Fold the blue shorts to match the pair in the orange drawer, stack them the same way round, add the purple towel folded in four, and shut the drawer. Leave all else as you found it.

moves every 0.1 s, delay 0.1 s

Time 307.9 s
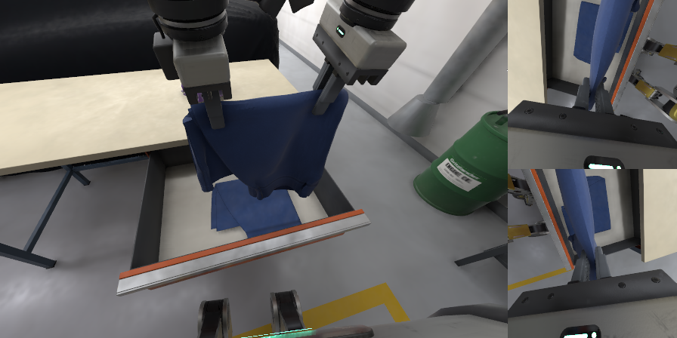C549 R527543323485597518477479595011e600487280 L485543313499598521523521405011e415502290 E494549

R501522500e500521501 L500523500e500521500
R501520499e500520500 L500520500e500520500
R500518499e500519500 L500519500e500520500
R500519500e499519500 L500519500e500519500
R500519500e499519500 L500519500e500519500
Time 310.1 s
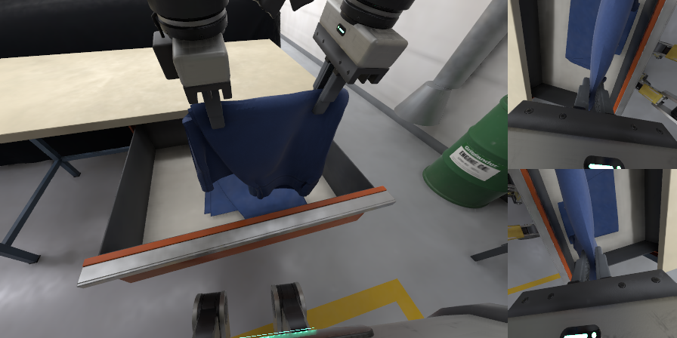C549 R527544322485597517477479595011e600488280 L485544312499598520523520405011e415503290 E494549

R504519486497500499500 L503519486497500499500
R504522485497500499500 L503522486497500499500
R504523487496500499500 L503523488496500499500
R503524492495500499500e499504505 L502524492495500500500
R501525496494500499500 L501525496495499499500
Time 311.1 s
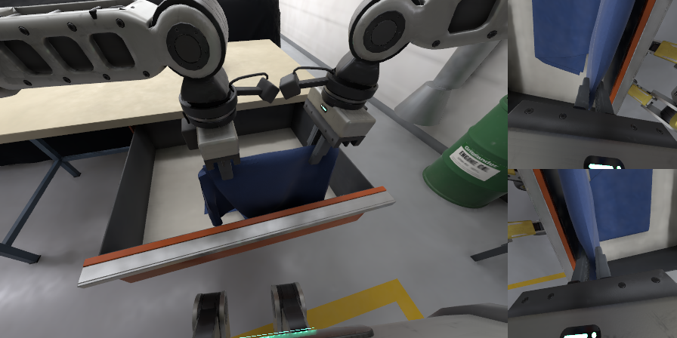C549 R529568315489599501476496597011e599496287 L486568305502600505524504403011e414518294 E494549

R496518517495500499500e484506516 L495518517495500499500
R495517518496500498500 L495516518495500499500
R496517518496500499500 L495517518496500499500
R496517517496500499500 L495517518496500499500
R496517517497500499500 L495517517497500499500
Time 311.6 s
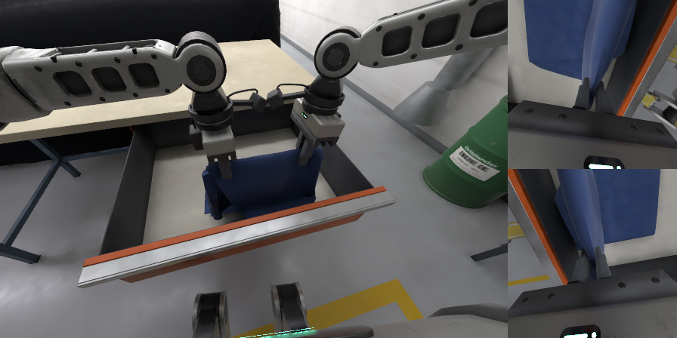C549 R527578324491599492476506597011e592501296 L484578314505600495524494403011e413526295 E494549

R495517517497500499500 L495517517497500500500
R496517518497500499500 L495517518497500500500
R496517518497500499500 L495517519497500499500e504506502
R496516517497500500500e484512511 L495517517497500499500
R497513514498500500500 L496512514
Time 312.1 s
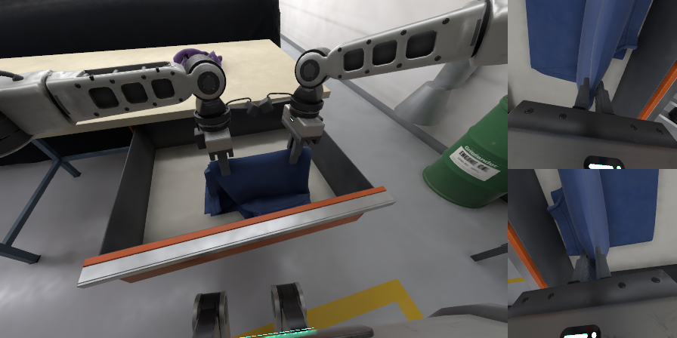C549 R524588334493599486476512596011e584508303 L482588324506599489524488404011e415531296 E494549

R498509510 L497508509499500500500
R499505505 L498504504
hold
L500499500
L500499500
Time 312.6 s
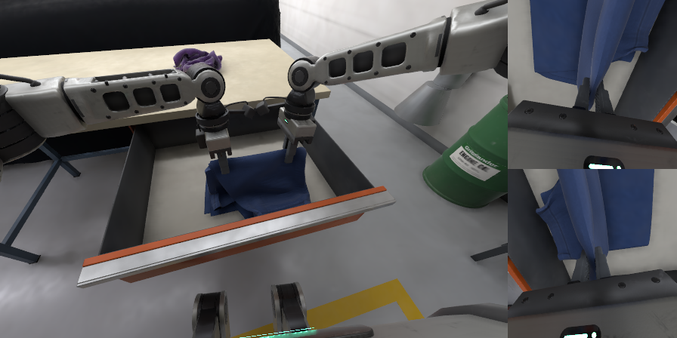C549 R523592338493598484476514596011e580511306 L480592328506599487524486404011e416533296 E494549

hold
hold
R499503504 L498503504
R497507508 L496507508
R495512513 L495512513
R495514516 L494514516
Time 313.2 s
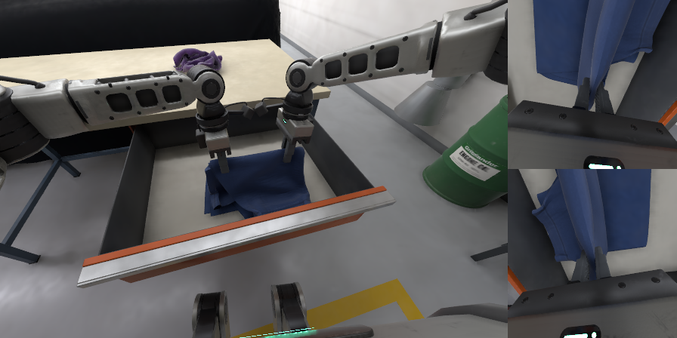C549 R522594341493598484476514596011e578512307 L480594331506599487524486404011e417534296 E494549

R494515517 L493516517
R494515517 L493516517
R495516517 L493516517
R495516517e482514506 L493516517
R495516517e480512505 L494516517501500500500
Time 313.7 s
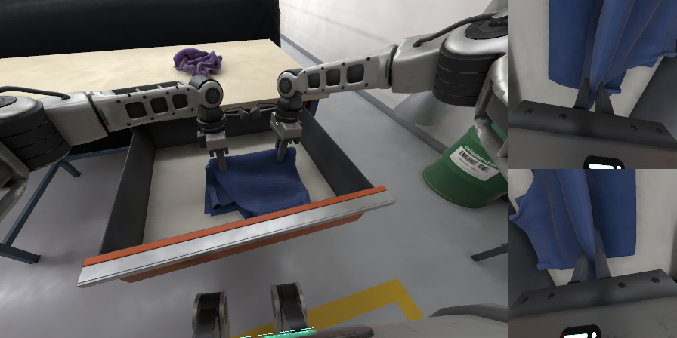C549 R519602350493598484476514596011e570520311 L476602340507599487524486404011e421538297 E494549

R495516518501500500500e482516504 L494516517
R496516518502500500500e484519504 L494517518502500501500
R496516516502500500500e484517503 L495516517
R497513513502500500500 L496513513
R498509509 L497510509501500501500
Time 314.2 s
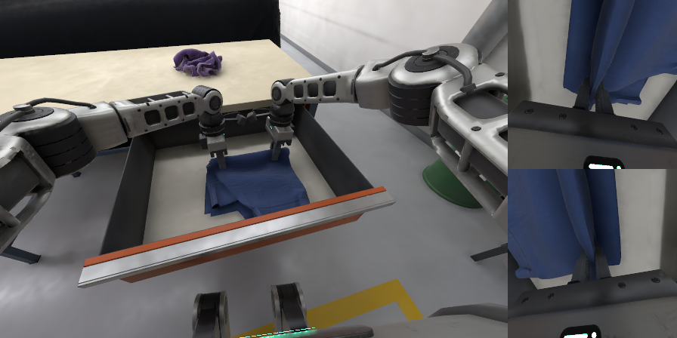C549 R516611359493599486476512596011e561529313 L474611349506599489524488404011e427543299 E494549

R500504505 L498505505
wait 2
L499500500
R501501500 L499500500500500500500
R501503498501501500500 L500503498501500500500
R501506497502500501519 L500506497502500500519
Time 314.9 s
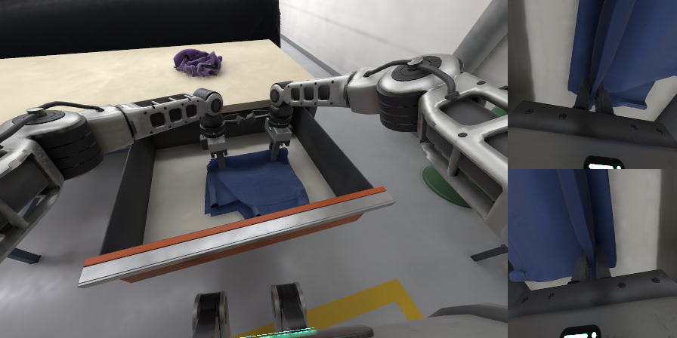C549 R516613361493599487476511596011e558532313 L473613351506599491524490404011e429544299 E494549

R500504501503500501500 L499505501503500501500
R498502506504500501524 L498502506504500501524
R497499510505500501500 L498499510504500501500
R497498511504500501518 L497497511504500501518
R497496511503500501500 L498496511504500501500
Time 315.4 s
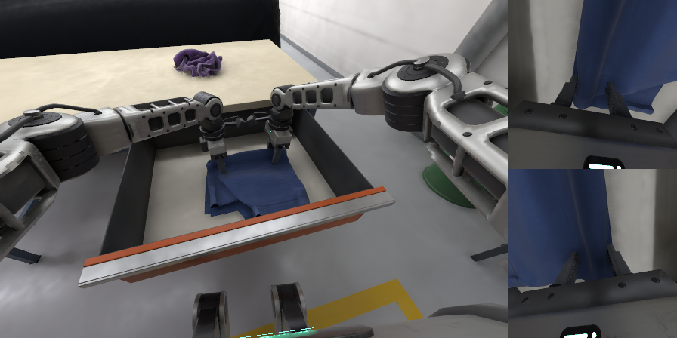C549 R516615363491599493476504597050e560532313 L472615353504600497524496403050e428544298 E494549

R497493509503500500500 L498493509
R497486507 L499485507501500500500
R499476504 L499476504
R500465500501500501500e509477499 L500466500501500500500
R501457496502500501500e514468497 L501458496502500501500e488475500
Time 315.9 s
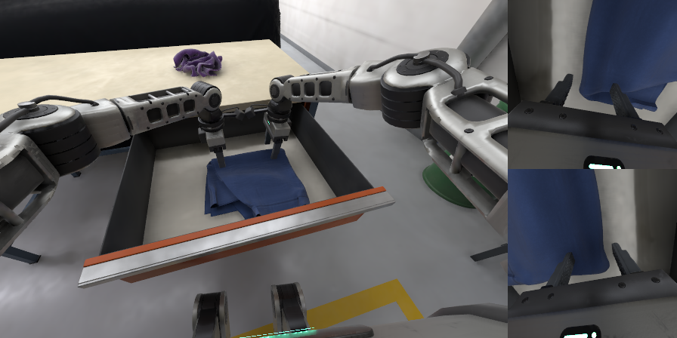C549 R514608367491600497476500597068e559529313 L472608357503600501524500403068e428541299 E494549

R502452492503500501500e518463494 L502452492503500501500e485471498
R504450488504500501500e522463491 L503449488504500501500e483472497
R505451483504500501500e525464487 L505451483504500501500e484474495
R505454479504500501500e525467485 L505455479504500501500e486475494
R505462480503500501500e521473485 L505462480503500501500
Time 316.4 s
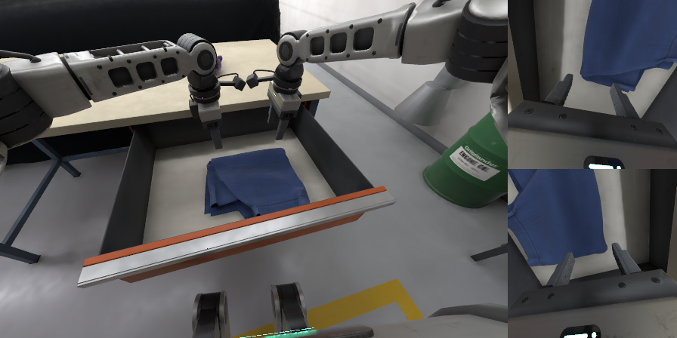C549 R516582362489599504476494597068e570510308 L473582352502600507524506403068e420527298 E494549

R504471483 L504470484502500501500
R503484490500500500500 L503484491
L501495497
hold
hold
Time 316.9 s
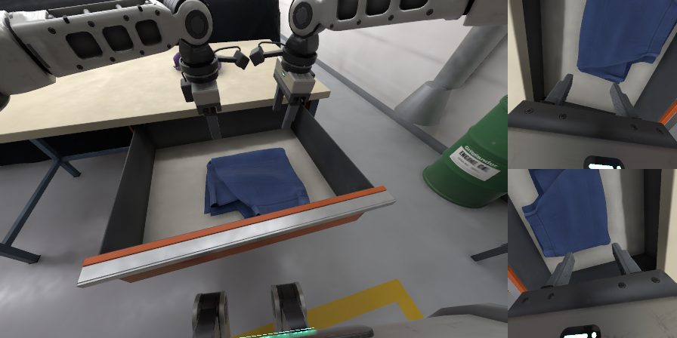C549 R518569355488599507476490597068e577501303 L475569345500599511524510404068e417519296 E494549

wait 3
R499501499
hold
R500500499
hold
hold
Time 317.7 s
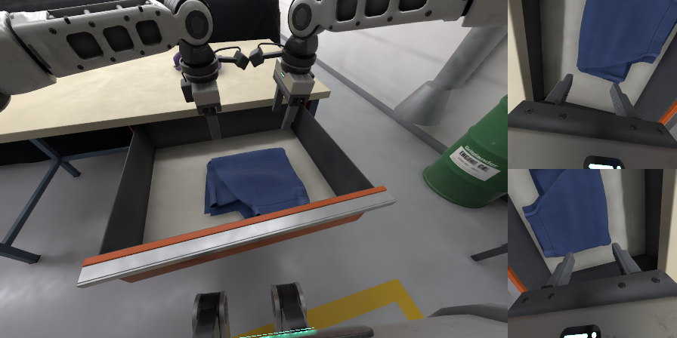C549 R517569354488599507476490597068e577501303 L475569345501599510524510403068e417519296 E494549

R500499500 L500499500
R500495500e500494500 L500495500e499495500
R500490500e500489500 L500489500e499489500
R500485500e500484500 L500485500e499484500
R500481500e500481500 L500481500e499480500
R500476500e500477499 L500476500e499477500
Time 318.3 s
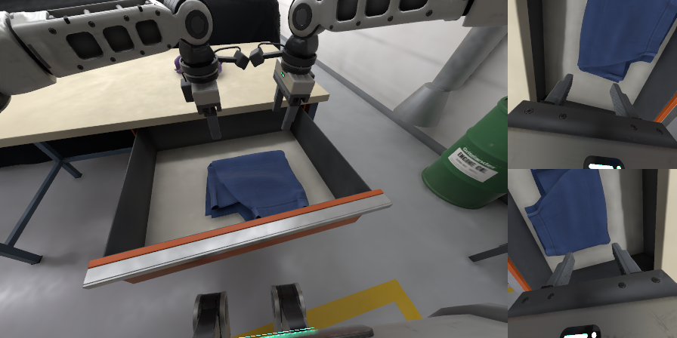C549 R517569354488599507476490597068e577501303 L475569345501599510524510403068e417520296 E494549

R500473500e500476499 L500473500e500476499
R500474500e500477499 L500474500e500477500
R500477500e500479500 L500478500e499478500
R500480500e500479500 L500480500e499479500
R500480501e500479500 L500479500e499479500
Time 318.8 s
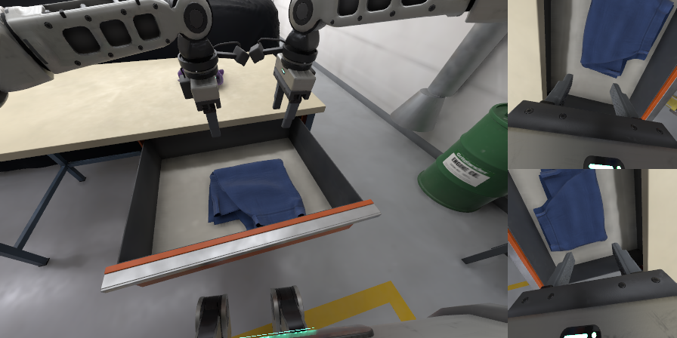C549 R517568354488599507476490597068e577500303 L475568345501599511524510403068e417519296 E494549

R500479500e500478500 L500479500e499479500
R500478500e500478500 L500479500e499478500
R500478500e501478500 L500478500e499478500
R500477500e501477499 L500476500e499477500
R500477500e500477499 L500477500e499477500
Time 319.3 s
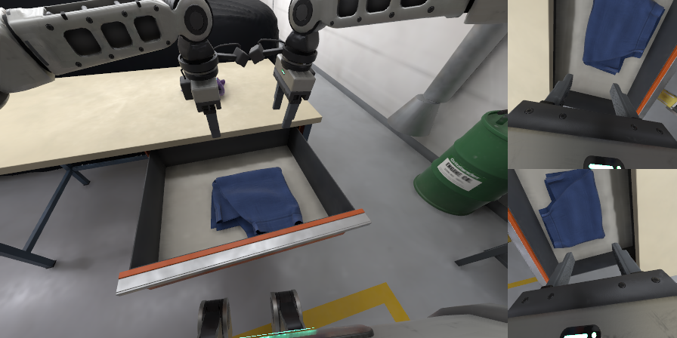C549 R517568354488599507476490597068e577501303 L475568345501599511524510403068e417519296 E494549

R500478500e500478500 L500479500e499478500
R500478500e500478500 L500478500e499478500
R500478500e501478500 L500478500e499478500
R500478500e500478500 L500478500e499478500
R500479500e500478500 L500479500e499478500
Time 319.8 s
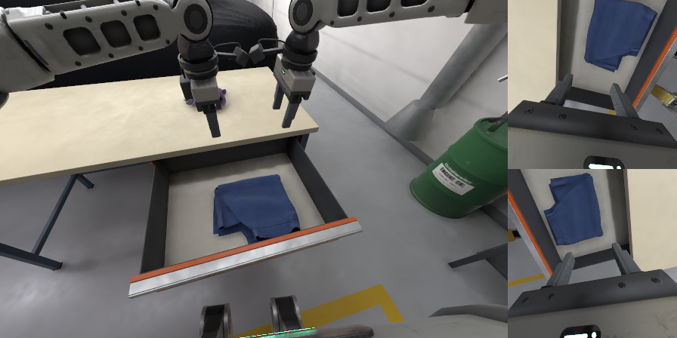C549 R517568354488599507476490597068e577501303 L475568345501599511524510403068e417519296 E494549

R500478500e500477499 L500478500e499477500
R500479500e500478500 L500479500e499478500
R500482500e500479500 L500482500e499480500
R500488500e500484501 L500488500e499484500
R500494500e500491500 L500493500
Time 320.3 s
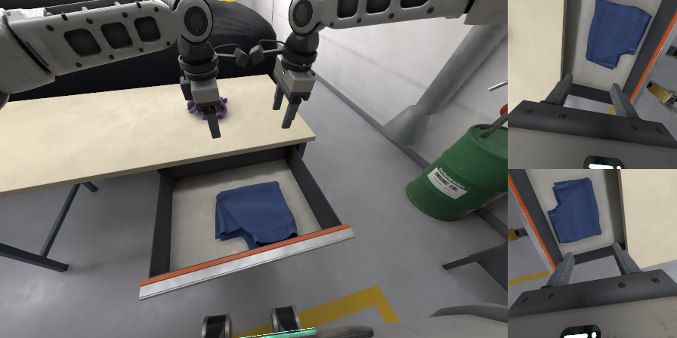C549 R517569354488599507476490597068e577501303 L475569345501599511524510403068e417519296 E494549

hold
hold
hold
hold
hold
B499500502
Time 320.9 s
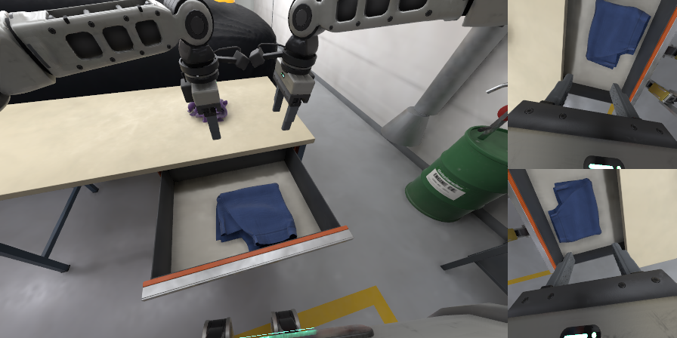C549 R517570354488599507476490597068e577501303 L475569345501599510524510403068e417519296 E494549

B497500509
B493500521
R499499499 B489500534
R498499499 B486499545
L498500500 B483499555
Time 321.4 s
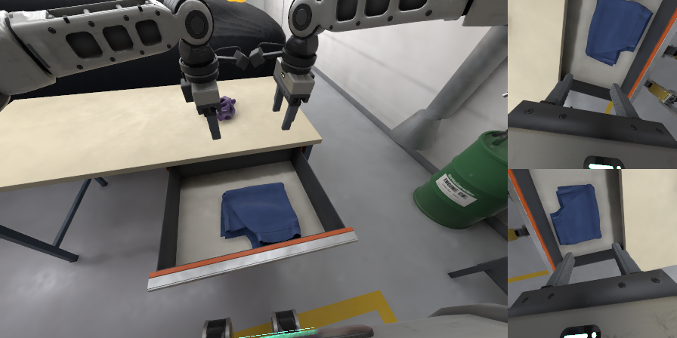C549 R517570354488599507476490597068e576501303 L475569345500599510524510403068e417519295 E494549

L499500500 B480499563
R499499500 B478499569
R499499499501499500500 B477498574
L500499499500499500500 B477498577
R500500500 B476498577
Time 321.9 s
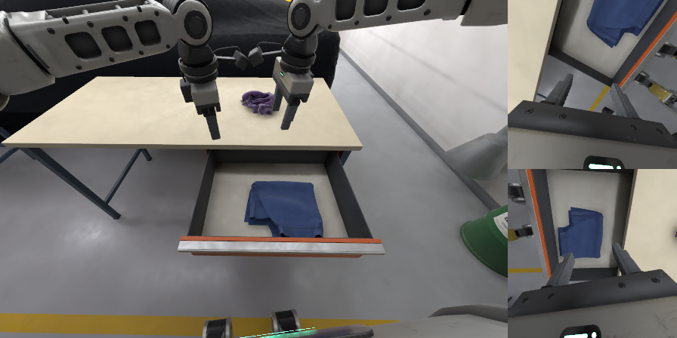C549 R517569354488599507476490597068e576501303 L474569345501599510524510403068e417519296 E494549

B477499575
L500500500 B478499571
B480499565
B482499557
R501500500 B485499547
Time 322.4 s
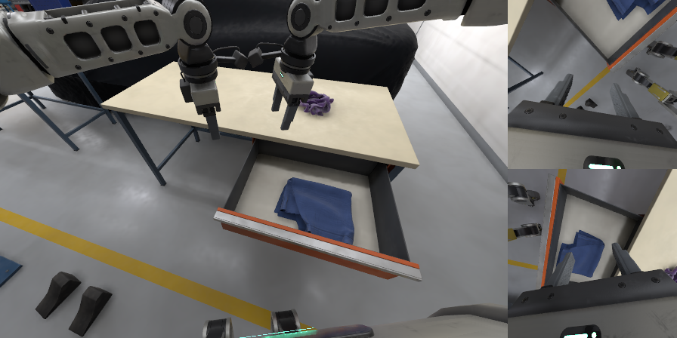C549 R517569354488599507476490596068e576501303 L474569345501599511525510404068e417519296 E494549

L501500501 B489499537
R502500501 B493500525
L501500501500501500500 B496500513
R502500500 L501500500 B499500506
B500500511
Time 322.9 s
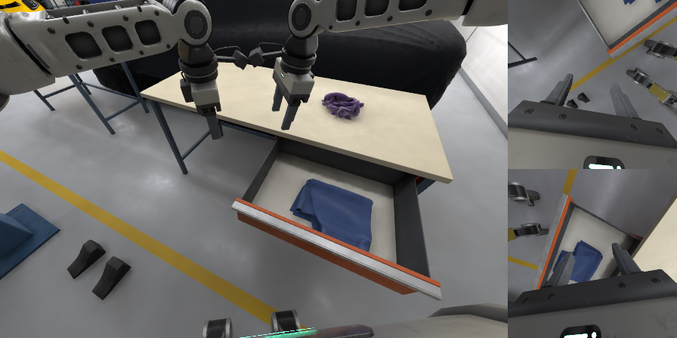C549 R517569354488599508476490596068e577501303 L475569345501599511525510404068e417519296 E494549

B500500522
R498500501 B500500535
R498500500 B500500545
L499500500 B500500554
R499500500 L499500500 B500500562
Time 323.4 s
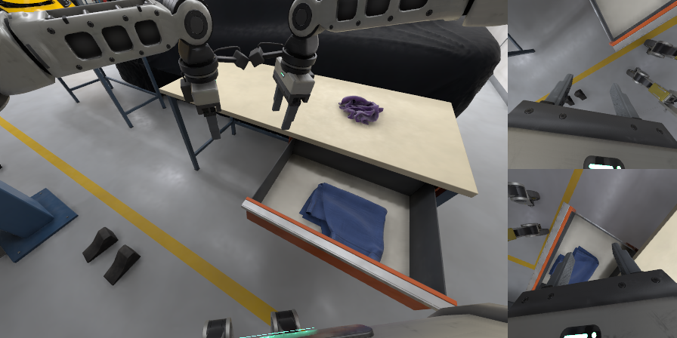C549 R517569354488599508476490596068e577501303 L475569345501599511524510404068e417519296 E494549

B500500569
L499500500500499500500 B500500574
B500500576
B500500578
B500500578
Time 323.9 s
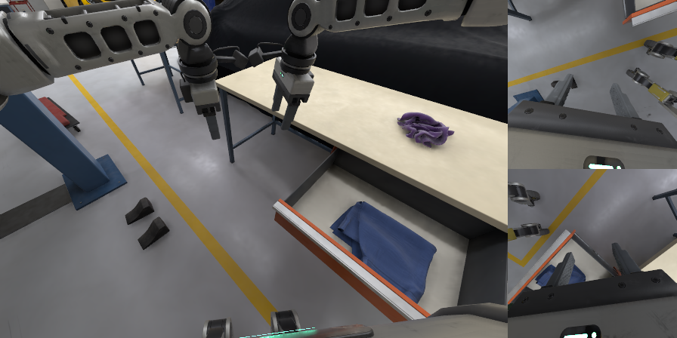C549 R517569354488599507476490596068e576501303 L474569345501599511525510404068e416519295 E494549

B500500576
B500500572
B500500566
B500500559
B500500551
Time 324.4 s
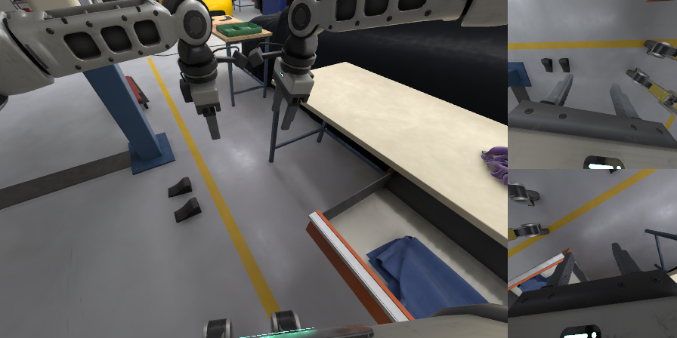C549 R517569354488599507476490596068e577501303 L474569345501599511525510404068e417519295 E494549

B500500542
L501500500 B500500531
R501500500 B500500520
L501500500500501500500
R502500500 L501500500 B505500501
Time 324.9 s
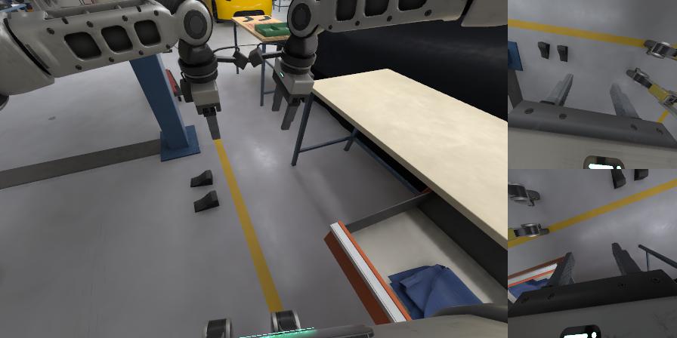C549 R517569354488599507476490596068e577501303 L475569345501599511525510404068e417519296 E494549

B514500499
B525500500
R499501502499501500500 B535500501
B544500501
R500501501 B551500501
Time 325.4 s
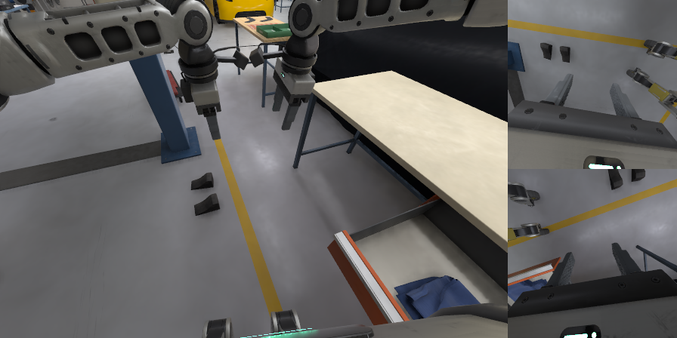C549 R517569354488599507476490597068e577501303 L475569345501599511524510404068e417520296 E494549

B558500501
B563500501
B566500501
B567500501
B566500501
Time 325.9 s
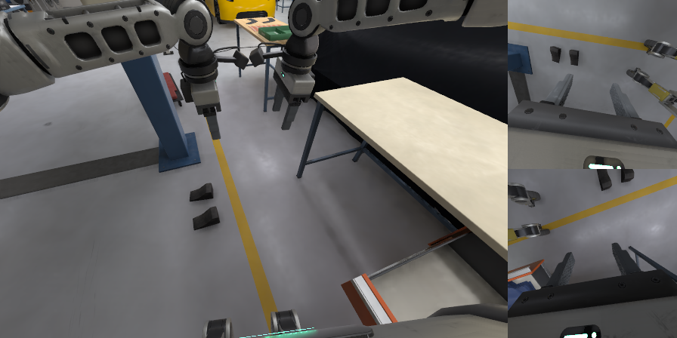C549 R517569354488599507476490597068e577501303 L475569345501599511524510404068e417520296 E494549

B564500501
B560500501
B554500501
B547501501
B539501501
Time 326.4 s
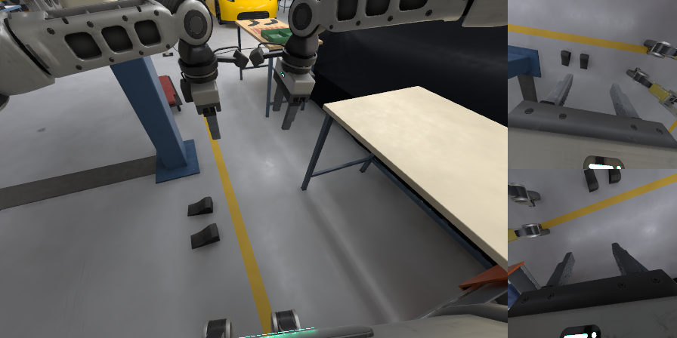C549 R517570354488599507476490597068e577501303 L475569345501599510524510404068e417519295 E494549

B529500500
B519499500
B509500500
B503500497
L500499499 B504500491
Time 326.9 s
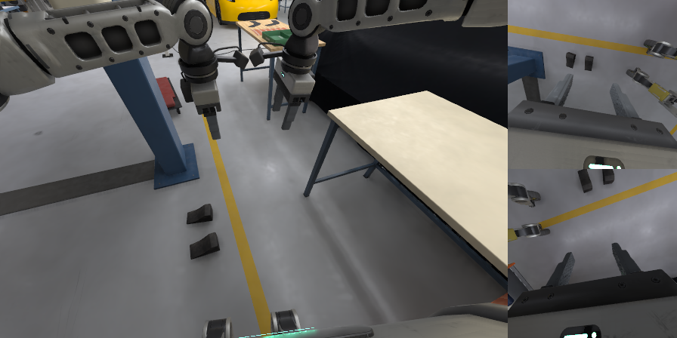C549 R517570354488599507476490597068e577501303 L475569345501599510524510404068e416519295 E494549

B510500483
B515500474
R501501501 B520499466
L501500500 B524499459
B528499452
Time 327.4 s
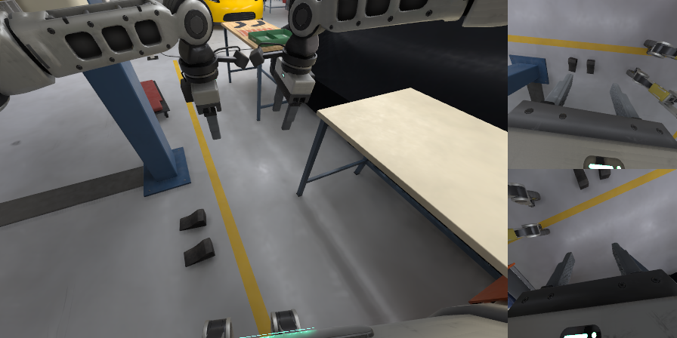C549 R518569354488599507476490597068e577501303 L475569345501599511524510404068e417520296 E494549

B531499446
L500501501 B534498440
R501500500 B537498435
B540497430
L501500500 B542497426
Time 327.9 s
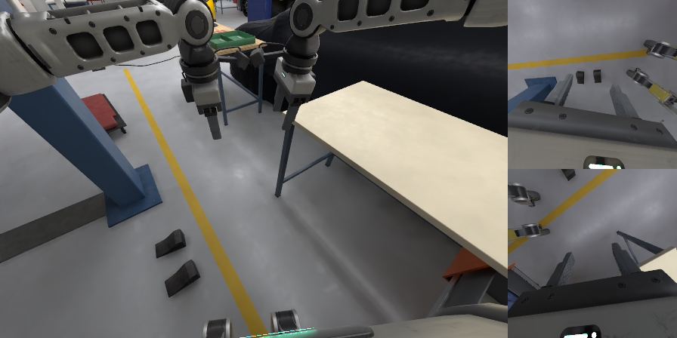C549 R518569354488599507476490597068e577501303 L475569345501599511524510404068e417520296 E494549

B543497423
B545497420
B546496418
B547496417
B547496417
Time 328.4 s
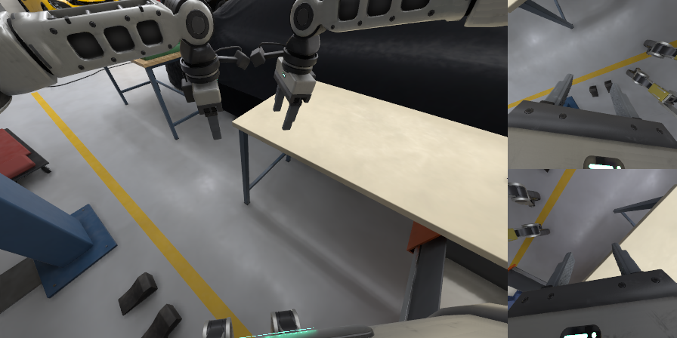C549 R518569354488599507476490597068e577501303 L475569345501599511524510404068e417520296 E494549

R501500500 B546497418
B545497420
B544497422
B543497425
B541497428
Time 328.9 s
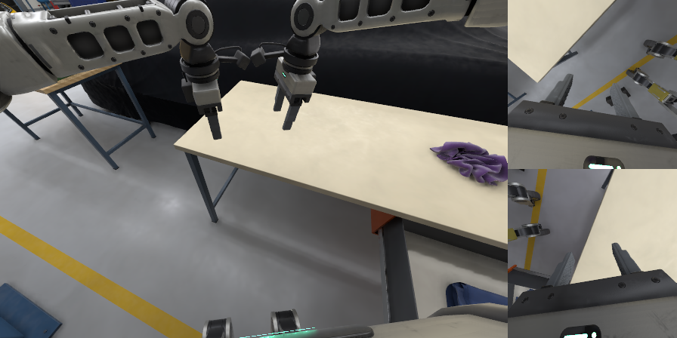C549 R518569354488599507476490597068e577501303 L475569345501599510524510404068e417520296 E494549

B538497433
B535498438
B532499444
R499500499 B528499450
L499500500 B524499456
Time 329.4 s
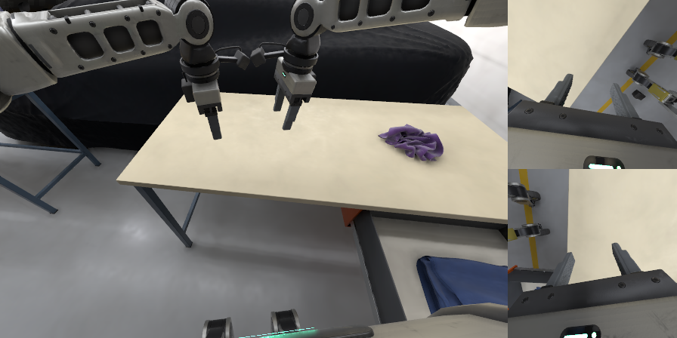C549 R518569354488599507476490597068e577501303 L475569345501599510524510404068e417520296 E494549

B520499463
R499499500 B517499471
B512500479
L499500500 B507500487
R499500499 L498499499 B504500495
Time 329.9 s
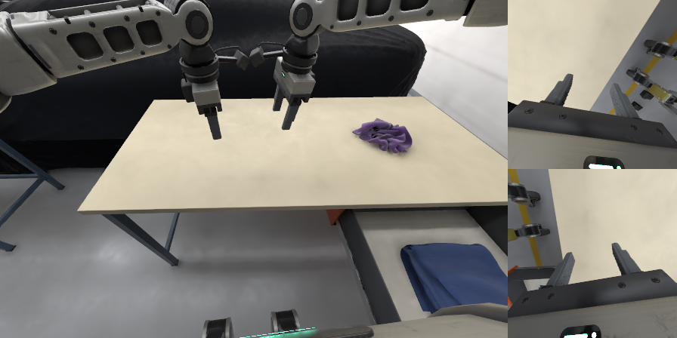C549 R517569354488599507476490597068e577501303 L475569345501599510524510404068e417520295 E494549

L499499499 B509500500
B521500501
B536500501
B548500500
B556500500
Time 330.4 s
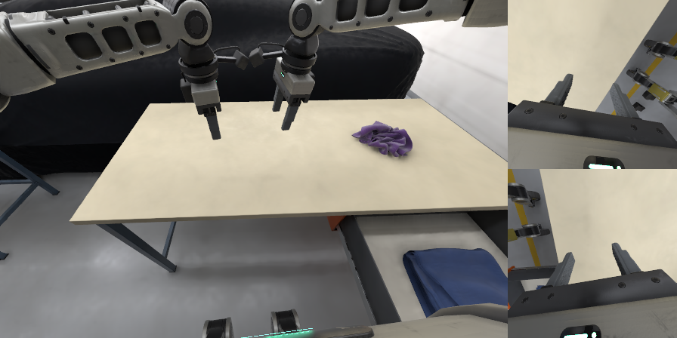C549 R517569355488599507476490597068e577501304 L475569345501599511524510404068e417520296 E494549

B558500501
B556500501
B549500500
B537500500
B523500500
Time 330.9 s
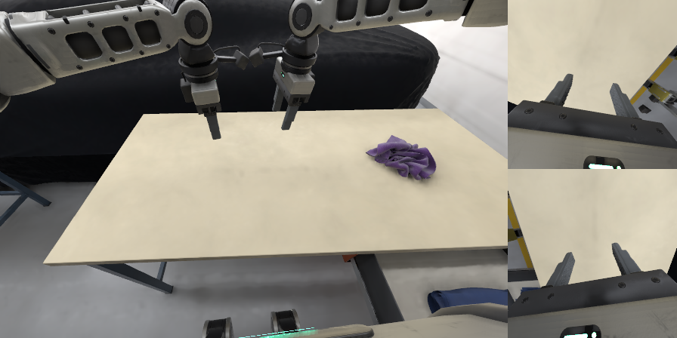C549 R517570354488599507476490597068e577501303 L475569345501599510524510404068e417520295 E494549

hold
hold
R501499499 L500499498 B500500500
R505502501500504501500 L497500499500500499500
R511505504500509501500 L494502500500499498500
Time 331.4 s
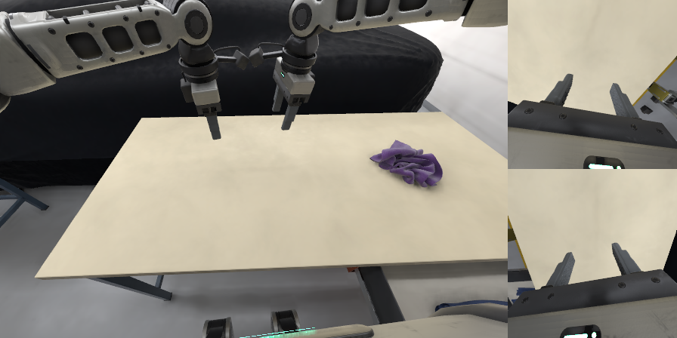C549 R517569355488599507476490597068e577501304 L475569345501599511524510404068e417520296 E494549

R518506504501513501500 L492501497500498497500
R522506504502515502500 L490500494501498497497
R523508506502517502500 L489502495501498497500
R523508507502517502500e519507494 L489502496501498497500
R523507506502517502500 L489501495501498496500
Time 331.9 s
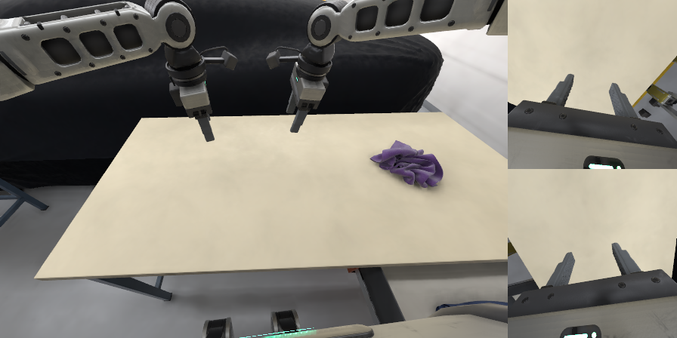C549 R527573357487598512501488599068e584502301 L470570343506599512527510404065e410521293 E494549

R524508505502517502500 L489501495500498496500
R524508505502517502500e517507493 L489501495500498496500
R524508506501517503497e518511493 L489501496501498497497
R524508506501517503500e516510493 L489502496501498497500
R524508506502517502500e514510494 L489502495500498496500
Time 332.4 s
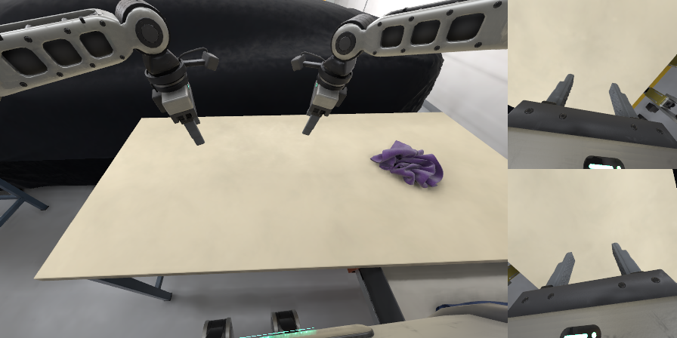C549 R540577360488597519533486593066e594507297 L464570341512598514532509406062e402523288 E494549

R524508505502517502500 L488501495500498496500
R524508505502517502500 L488501495501498497500
R524507505501517502500 L489501495501498497500
R524508506501517502500e512512494 L489501496501498496497
R524508506502518502500e511511494 L489501496500498496500
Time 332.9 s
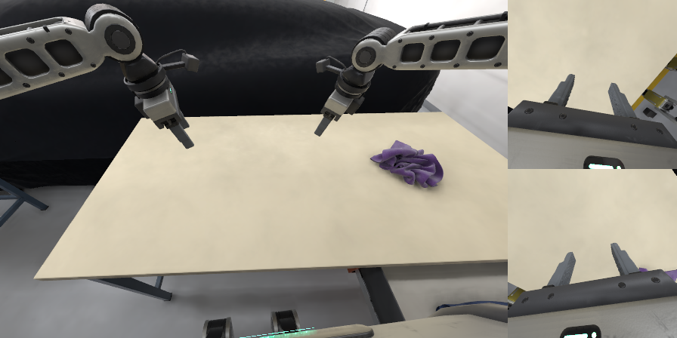C549 R553581363491596526562485577065e601510293 L458571338518597516536508407062e394525282 E494549

R525508505502518502500 L489502495500498496500
R524507505502517502500 L489501495501498497500
R524508505502517502500 L489501496501498497500
R525508506501517502500 L489501496501498496500
R525508506501517502497 L489501495500498496497
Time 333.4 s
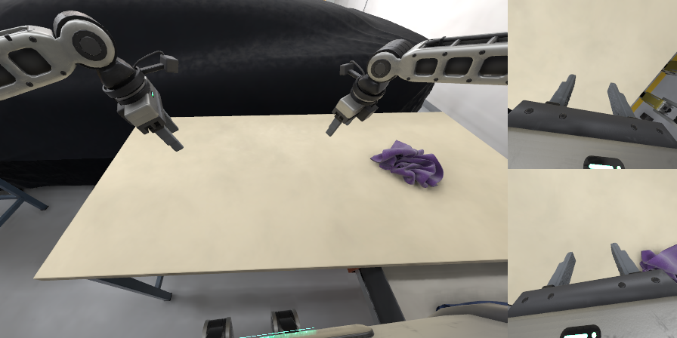C549 R566585366497595531584486552065e606514290 L452572336524596518540507409059e388527276 E494549

R524508505502517502497 L488501495500498497500
R524508505502517502500e507509495 L489501496501497497500
R524507505502517502500 L489501496501497496500
R524508504502517502500 L489501495501498496500
R524508505502517502500 L489502495501498496500
